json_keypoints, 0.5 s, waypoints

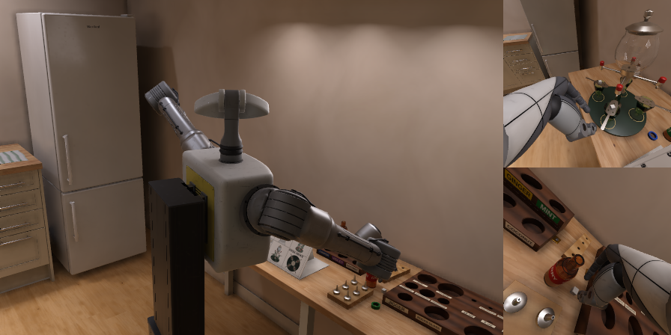R 737 34 867, 2 -15 -99, 98 19 -1, 13, tips 15 30 134, 17 71 135, 7 47 81, -11 43 72. L 284 728 1056, 52 2 -85, 16 -98 7, 13, tips 15 -30 134, 17 -71 136, 6 -47 80, -11 -43 71. Base. Camera -439 -1061 1782, 44 84 -30, 89 -46 3
{"right": {"points": [734.0, 51.8, 985.9, 720.6, 30.7, 867.4, 753.2, 37.2, 867.2], "thumb": [15.1, 29.7, 134.1], "index": [16.8, 71.4, 135.1], "middle": [6.7, 46.9, 80.6], "ring": [-10.6, 43.2, 71.8]}, "left": {"points": [221.2, 725.6, 1157.9, 286.6, 712.0, 1056.9, 281.3, 744.4, 1054.4], "thumb": [15.2, -30.2, 134.0], "index": [16.5, -71.3, 135.6], "middle": [6.3, -47.4, 80.3], "ring": [-10.6, -43.2, 71.2]}, "base": [0.0, 0.0, 0.000]}

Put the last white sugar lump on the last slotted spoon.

{"right": {"points": [735.8, 44.7, 939.4, 723.0, 23.1, 820.9, 756.2, 29.6, 820.9], "thumb": [15.1, 29.3, 134.6], "index": [16.6, 71.7, 135.1], "middle": [6.5, 47.6, 80.3], "ring": [-10.6, 43.2, 71.9]}, "left": {"points": [219.8, 724.1, 1158.3, 285.4, 710.0, 1057.3, 280.0, 743.5, 1054.8], "thumb": [15.4, -30.3, 134.0], "index": [16.9, -70.4, 135.5], "middle": [6.2, -47.5, 80.5], "ring": [-10.6, -43.2, 71.3]}, "base": [0.0, -0.2, 0.000]}
